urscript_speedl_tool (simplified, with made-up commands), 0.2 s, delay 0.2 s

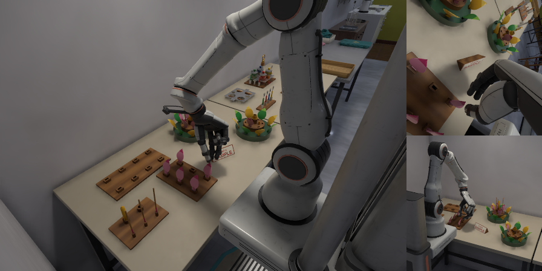R 28 586 698, 14 87 -47, 55 33 77, 21, tips 21 45 177, 33 87 179, 9 88 178, -14 57 94, -30 55 84. Base. Camera 698, 0 57 82, 100 1 0

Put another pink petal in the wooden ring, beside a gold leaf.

speedl(in_tool([0.012, -0.007, 0.040, 0.00, 0.00, 0.00]), a=5)
rq_move(216)
set_thumb([0.000, 0.000, 0.000])
set_index([0.000, 0.000, 0.000])
set_middle([0.000, 0.000, 0.000])
set_ring([0.000, 0.000, 0.000])
set_little([0.000, 0.000, 0.000])
set_base([0.000, 0.000, 0.00])
